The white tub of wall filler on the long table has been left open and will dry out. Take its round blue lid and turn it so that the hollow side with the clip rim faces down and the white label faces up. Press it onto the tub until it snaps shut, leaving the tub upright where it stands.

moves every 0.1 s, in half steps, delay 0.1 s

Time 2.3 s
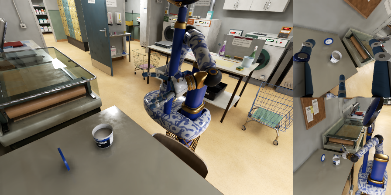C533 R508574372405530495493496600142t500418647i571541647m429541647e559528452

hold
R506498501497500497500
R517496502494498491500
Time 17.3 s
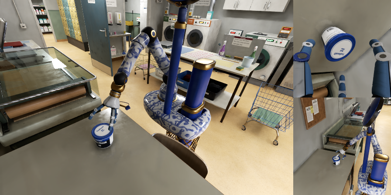C533 R449631389470582452457443430142t500418647i571542646m429541646e506534475

R465456434510500492500e456532467
R460480429512500491500
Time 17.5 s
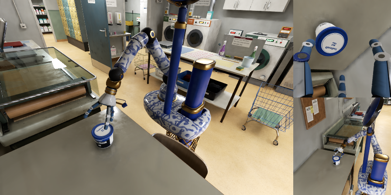C533 R446625383472585455456447428142t500418647i571542647m429541646e504535474

R462508437511500494500
R470526449505500497500
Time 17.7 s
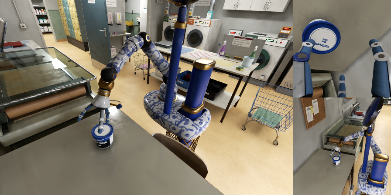C533 R441624376475588459454453425142t500418647i571541647m429541646e498540469

R481528467502500500500
R490524484
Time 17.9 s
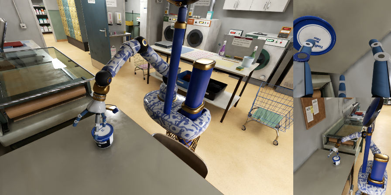C533 R438627371477589461453455424142t500418647i571541647m429541646e493546463

R494520491
R496520493
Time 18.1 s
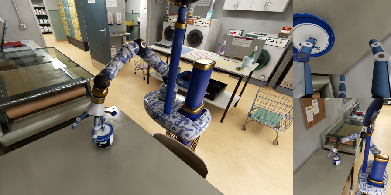C533 R437630369476589461454455424142t500418647i571541647m429541646e492548461

R497522495
R494528491
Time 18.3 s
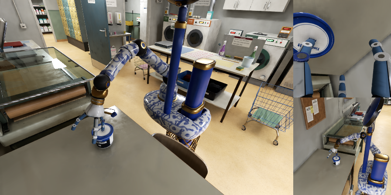C533 R437630369477590462453456423142t500417646i571541647m429541646e491549459

R494532491
R494532493
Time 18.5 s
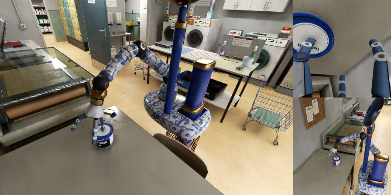C533 R437631368478591464453458422142t500417646i571541647m429541646e490550458

R494532493t500502501
R494530493
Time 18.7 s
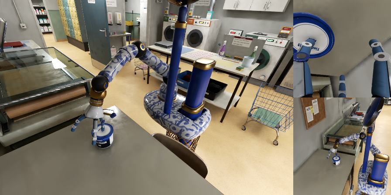C533 R437631368478591465453459422142t500417646i571541647m429541646e490551457

Rt500502501
hold
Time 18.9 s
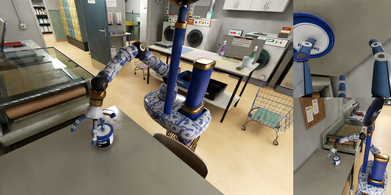C533 R437632368479592466453460421142t500418646i571541647m429541646e490552457

R495526495
R495520497
R498510500t500501502
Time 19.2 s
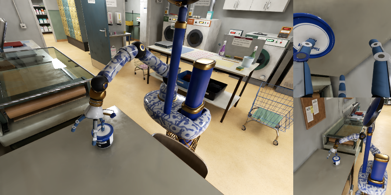C533 R437632369479592466453460421142t500418646i571541647m429541646e490552457

R500500502
R501488504
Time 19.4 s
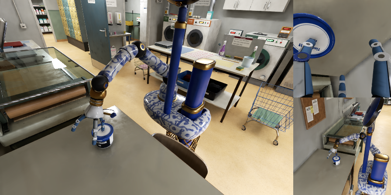C533 R437631369478591465453459422142t500419647i571541647m429541646e490551457

R501474504
R503462503t500500499
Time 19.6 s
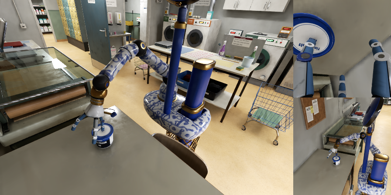C533 R437630369477590463453457423142t500419648i571541647m429541646e491550459

R503462503491500504500t500499499
R501464506485500507500
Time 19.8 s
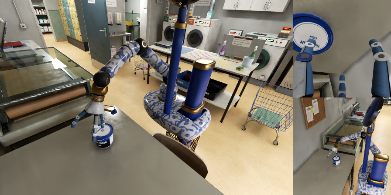C533 R438625369476589461454454424142t500419648i571541647m429541646e492548460

R507452515478500513500t500499499
R516438525473500516500
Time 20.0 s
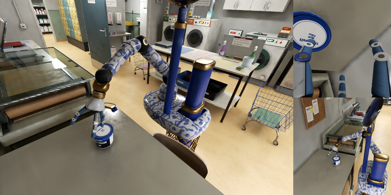C533 R438621370473585455455448427142t500418647i571541647m429541646e494545463

R525434540473500516500
R529438547473500516500
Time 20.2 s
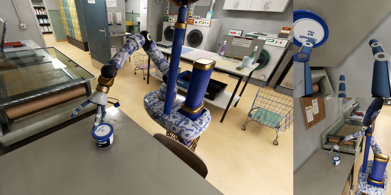C533 R440613373467578447459438434142t500418647i571541647m429541646e499539470

R529446547476500513500
R526458543482500510500
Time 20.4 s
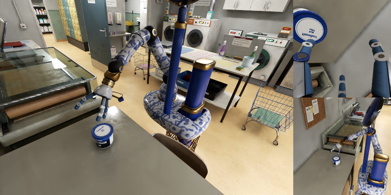C533 R443606378462570440463429440142t500418646i571541647m429541646e507533477

R519472533487498507500
R511484520493498504500
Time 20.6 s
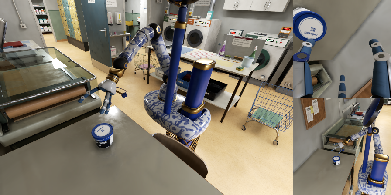C533 R446602383460565436466424445142t500418646i571541647m429541646e513530483

R504494509
hold
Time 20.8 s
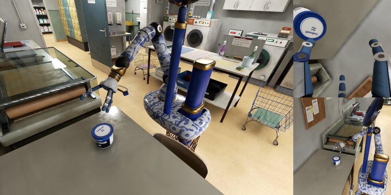C533 R447601384459563434467422446142t500418646i571541647m429541646e515529487

R500500500500500500500
R500500500
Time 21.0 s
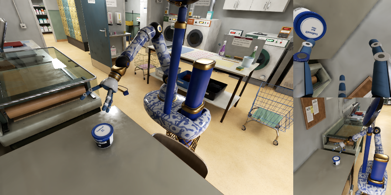C533 R447601384459563434467422446142t500418646i571541647m429541646e515529487

hold
hold
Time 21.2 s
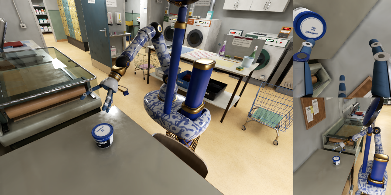C533 R447601384459563434467422446142t500418646i571541647m429541646e515529487

hold
hold
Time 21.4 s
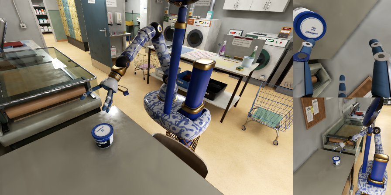C533 R447601384459563434467422446142t500418646i571541647m429541646e515529487

hold
hold
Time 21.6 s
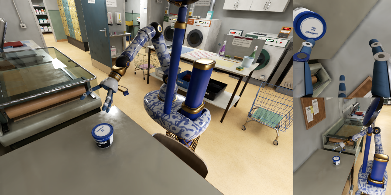C533 R447601384459563434467422446142t500418646i571541647m429541646e515529487

done
